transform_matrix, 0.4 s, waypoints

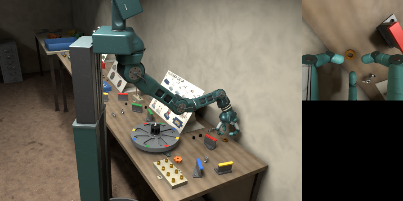R 616 200 52, 2 1 -100, -86 51 -1, 44, tips 0 -30 136, 26 15 136, -26 15 136. Base. Camera 203 -1147 878, -2 91 -42, 100 4 3
matrix: -0.507 -0.862 0.020 0.616 -0.862 0.507 0.005 0.200 -0.015 -0.014 -1.000 0.052; gripper: 0.044; thumb: 0.000 -0.030 0.136; index: 0.026 0.015 0.136; middle: -0.026 0.015 0.136
base: 0.000 0.000 0.000

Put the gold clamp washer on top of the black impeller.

matrix: -0.506 -0.862 0.024 0.619 -0.862 0.507 0.005 0.202 -0.017 -0.018 -1.000 -0.003; index: 0.026 0.016 0.136
